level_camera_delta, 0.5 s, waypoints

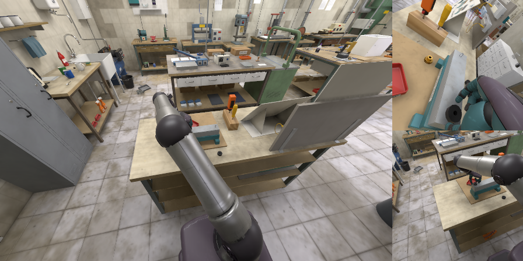R -66 552 597, -1 100 1, 100 1 -1, 25, tips 15 19 125, 15 74 125, 6 44 74, -10 40 66, -22 40 59. Base. Camera 708, 0 69 72, 100 0 0

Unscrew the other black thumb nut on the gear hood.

R499504497499538499491t500504500i500491500m500500500r500500500l500500500 B500500500
